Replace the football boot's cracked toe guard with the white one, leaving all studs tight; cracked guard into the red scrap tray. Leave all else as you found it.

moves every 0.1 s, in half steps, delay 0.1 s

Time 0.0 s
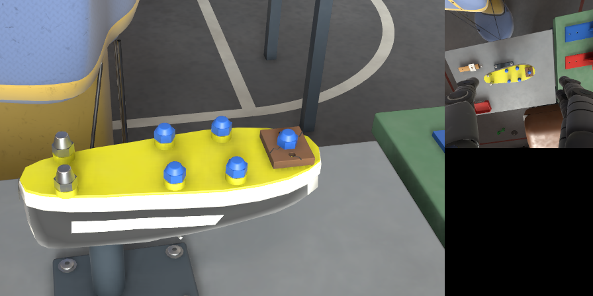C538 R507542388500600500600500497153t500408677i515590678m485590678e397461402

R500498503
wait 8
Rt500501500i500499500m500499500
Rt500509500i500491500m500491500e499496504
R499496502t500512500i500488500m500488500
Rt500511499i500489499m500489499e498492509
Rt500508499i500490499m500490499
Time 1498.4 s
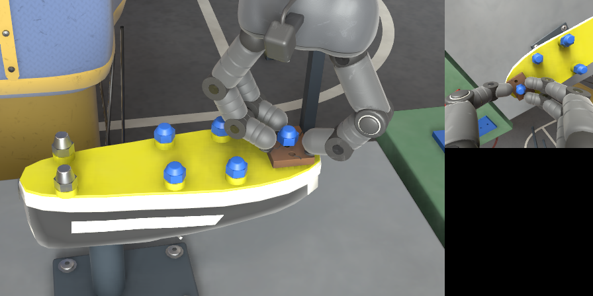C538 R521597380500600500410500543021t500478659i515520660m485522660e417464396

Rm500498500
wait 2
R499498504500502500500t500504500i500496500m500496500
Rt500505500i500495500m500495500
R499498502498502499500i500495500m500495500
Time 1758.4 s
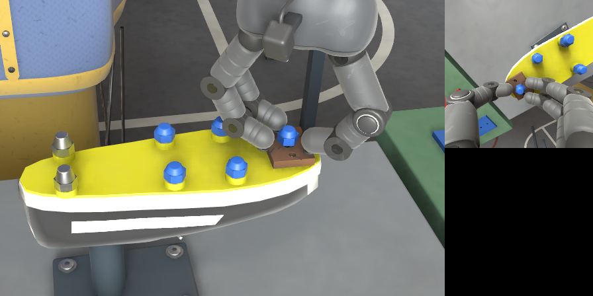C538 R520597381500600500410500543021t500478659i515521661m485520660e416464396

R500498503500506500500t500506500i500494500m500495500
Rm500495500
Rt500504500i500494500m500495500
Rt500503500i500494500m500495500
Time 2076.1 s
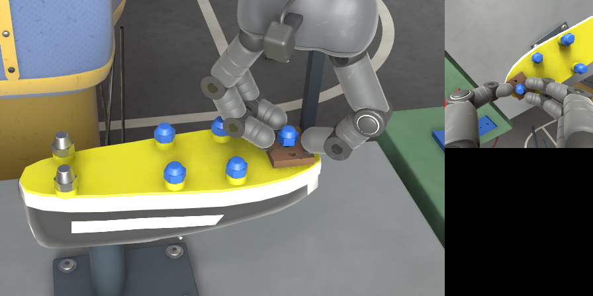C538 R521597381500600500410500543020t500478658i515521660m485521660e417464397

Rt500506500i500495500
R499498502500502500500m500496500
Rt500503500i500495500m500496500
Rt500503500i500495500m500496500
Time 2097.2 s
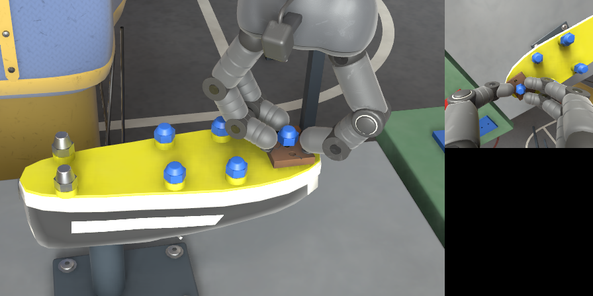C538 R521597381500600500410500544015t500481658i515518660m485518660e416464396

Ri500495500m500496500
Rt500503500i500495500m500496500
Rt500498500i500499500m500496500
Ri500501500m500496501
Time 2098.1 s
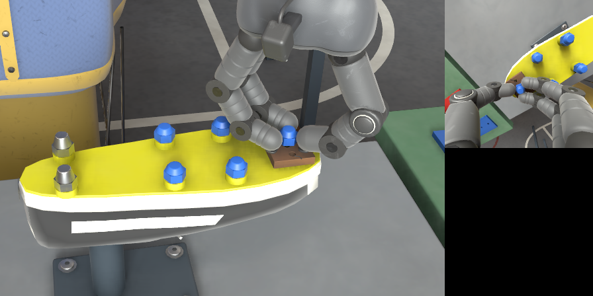C538 R521597381500600500410500543006t500483659i515513660m485511661e416464396

Rt500497500i500504500m500506499
Rt500494500i500507500m500509500
Ri500507500m500508500
hold
Ri500502500m500502500
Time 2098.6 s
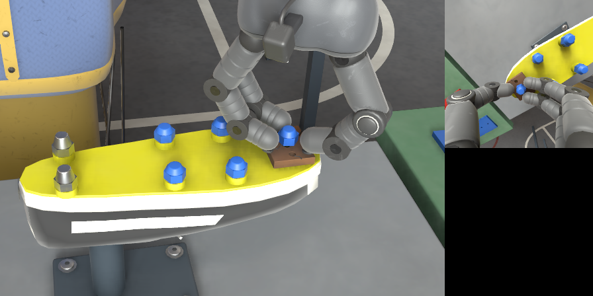C538 R521597380500600500410500543017t500479658i515519660m485519660e416464396

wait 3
R499498504
Rt500505500i500496500m500496500
R500498503500502500500i500495500m500495500
Rt500505500i500495500
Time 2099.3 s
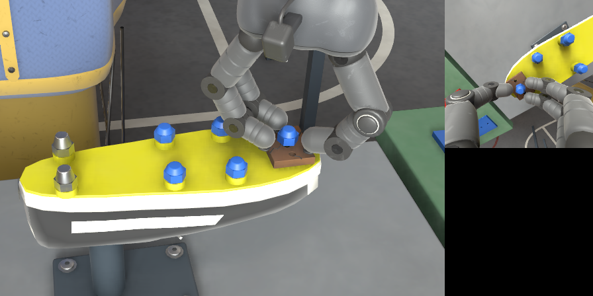C538 R521597381500600500410500543019t500479658i515520660m485520660e416464396

R500498503t500503500i500495500m500495500
Rt500503500i500495500m500495500
Rt500503500i500495500m500495500
Rt500498500i500501500m500495500
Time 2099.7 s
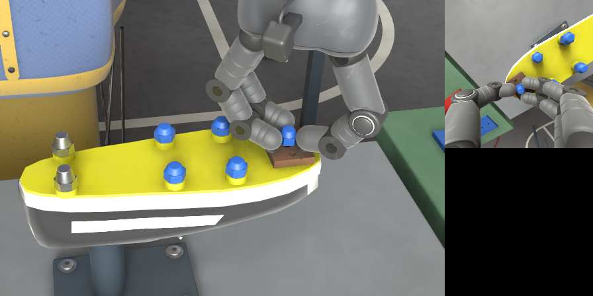C538 R521597381500600500410500544007t500484658i515513660m485513660e416464396

Ri500501500m500495500
Rt500500499i500499500m500500499
R499498502500498500500t500503499i500497499m500499499
Rt500504499i500496499
Rt500502500i500498499
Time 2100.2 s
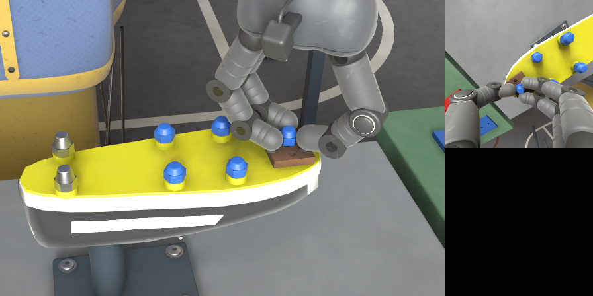C538 R521597381500600500410500544006t500484658i515513660m485511660e416464396

Rt500500499i500501500m500502500
Rt500496500i500505500m500506500
Rt500494500i500508500m500509500
Rm500509500
R500498503m500505500
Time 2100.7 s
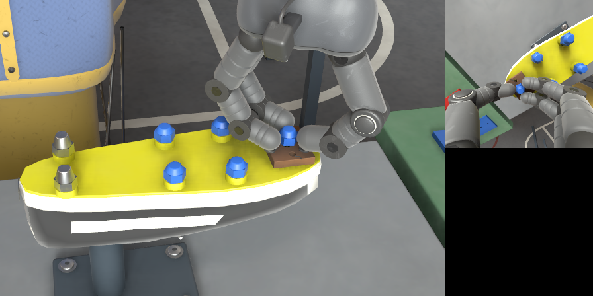C538 R521597381500600500410500543013t500481658i515516660m485515660e416464396

hold
hold
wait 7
R500498500t500505500i500495499m500496500
Rt500506500m500495500
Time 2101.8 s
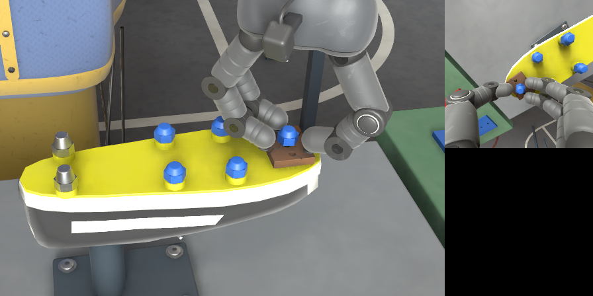C538 R521597381500600500410500543020t500478658i515520660m485520660e416464396

Ri500495500m500495500
Rt500503500i500495500m500495500
Rt500503500i500496500m500495500
Ri500495500m500495500
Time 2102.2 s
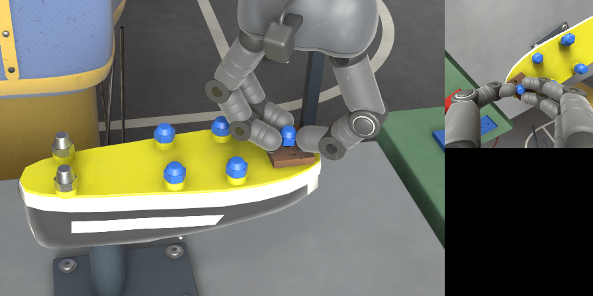C538 R521597381500600500410500543008t500484658i515514660m485514660e416464396

Rt500498500i500495500m500495500
Ri500501500m500494500
Rt500501499i500500499m500499499
Rt500504499i500498499m500498498
Rt500505498i500496498m500497497
Rt500503499i500497499m500497498
Rt500500499i500500499m500499500
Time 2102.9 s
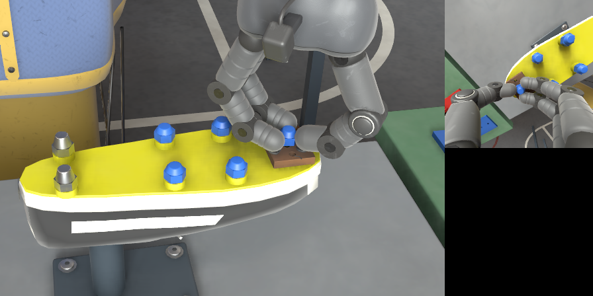C538 R521597381500600500410500543006t500484658i515512660m485512661e416464396

Rt500498500i500502500m500501500
Rt500496500i500503500m500502500
R499498502499498502500t500495500i500504500m500504500
Rt500495500i500505500m500505500
Ri500507500m500509500
hold
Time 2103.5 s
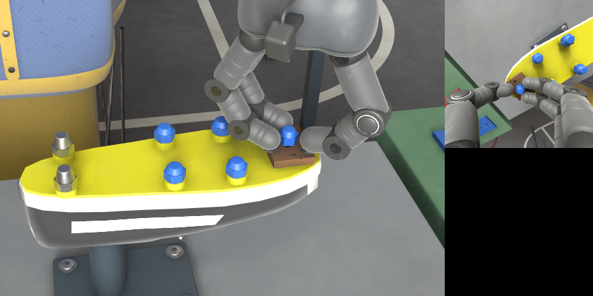C538 R521597381500600500410500543016t500479658i515517660m485517660e417464396

Rm500504500
R500498503t500500501
Rm500499500
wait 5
R499498502500502500500
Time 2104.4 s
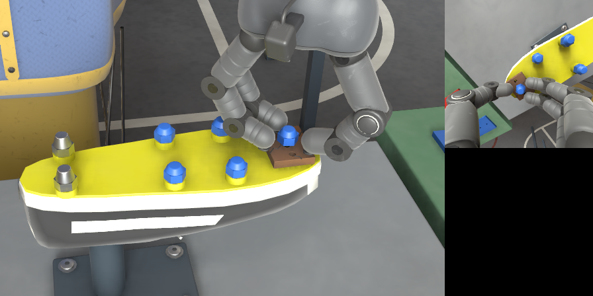C538 R521597381500600500409500543020t500478659i515521660m485521660e417464396

R499498502500504500500t500504500i500496501m500495500
R500498503498504499500t500505500
Ri500495500m500494500
R500496503500502500500t500504500i500494500m500495500
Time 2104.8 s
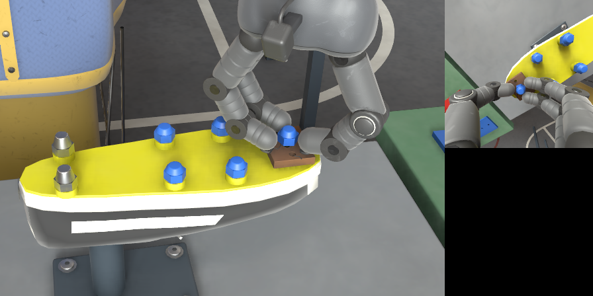C538 R521597381500600499411500545012t500483659i515517661m485516660e417464396

Rt500503500i500494500m500495500
R499498502t500503500i500495500m500494500
Rt500499499i500494499m500499499
Rt500500499i500497499m500499499
R499498502500498500500t500502498m500498498
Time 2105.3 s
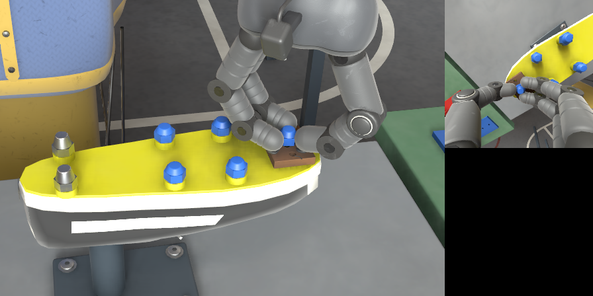C538 R521597381500600500411500545005t500484659i515511661m485512661e417464396

R502498501500496500500t500504498m500497499
Rt500504498i500499498
R500498503500498500500t500503499i500499499
Rt500501500i500499500m500499500
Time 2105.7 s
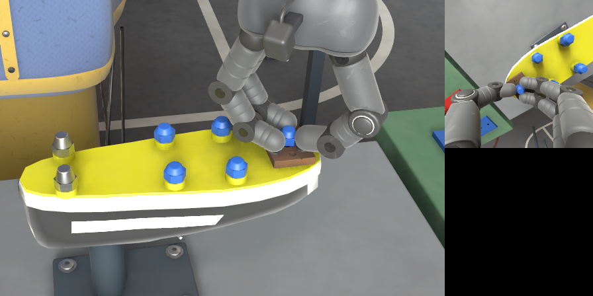C538 R521597381500600500410500544004t500485658i515511660m485512660e417464396

R499498502t500498500i500500501m500501500
Rt500497500i500502500m500503500
Rt500496500i500503500m500504500
Rt500495500i500505500m500505500
Ri500509500m500508500
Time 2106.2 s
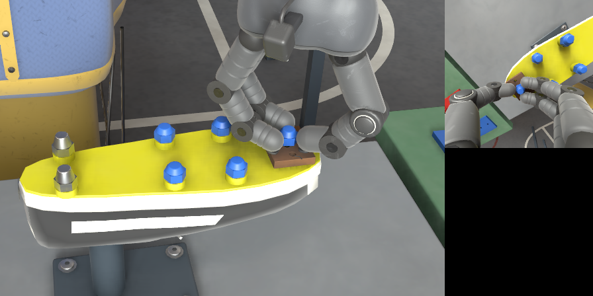C538 R521597381500600500410500543009t500482659i515513661m485514660e417464396

Ri500507500m500506500
Rm500503500
hold
Ri500500499
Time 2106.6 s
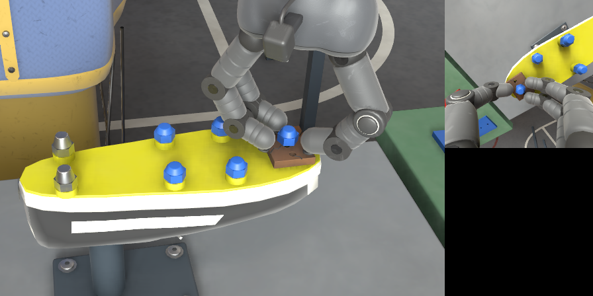C538 R521597381500600500410500543020t500478658i515521660m485521660e417464396

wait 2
R500498503500502500500t500505500i500496500m500495500
Ri500495500
Rm500494499
Rt500503500i500495500m500494499
Rt500503500i500495500m500495500
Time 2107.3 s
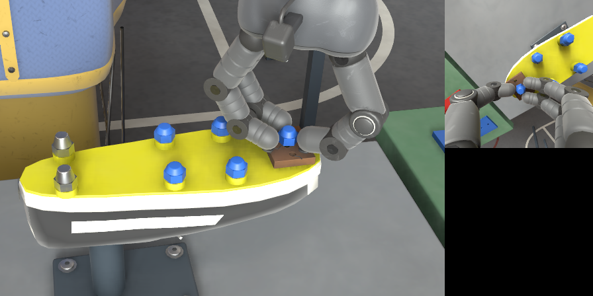C538 R521597381500600500410500544011t500483658i515516660m485515660e417464396

Rt500503500i500495500m500495500
Rt500499500i500495500m500495500
Ri500501500m500494500
Rt500501499i500499499m500499499
Rt500504498i500498499m500499498
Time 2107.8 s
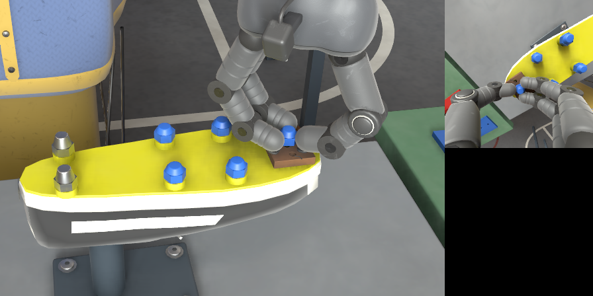C538 R520597381500600500410500544006t500483659i515512660m485510661e417464396

R502498501500498500500t500506497i500496498m500498497
Rt500503499i500498499m500498499
Rt500499500i500500499m500499500
Rt500498501i500501500m500500501
Rt500496500i500503500m500502500
Rt500496500i500504500m500503500
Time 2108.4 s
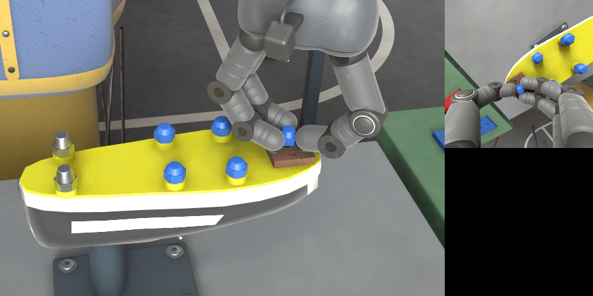C538 R521597381500600500410500543006t500484658i515512660m485511661e417464396

Rt500495500i500505500m500505500
Rt500496500i500507500m500510499
Rt500498500i500505500
Rm500504500
